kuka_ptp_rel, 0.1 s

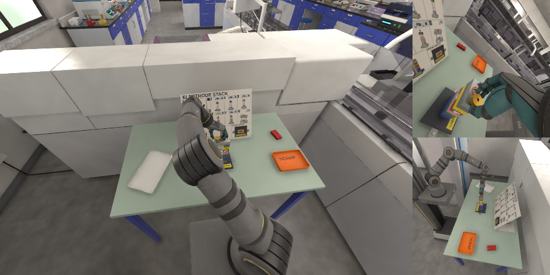R joints -50 45 -51 82 -2 77 109, 503 28 210, 1 0 -100, -21 -98 0, 27, tips 13 20 104, 20 59 106, 5 59 105. Torso joints 592. Base. Head -8 48. Camera 18 149 762, 66 -9 -74, -14 -99 0

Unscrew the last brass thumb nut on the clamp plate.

PTP_REL {A1 4.57, A2 3.56, A3 0.25, A4 -6.95, A5 5.28, A6 7.84, A7 8.46}
GRIP(27.3)
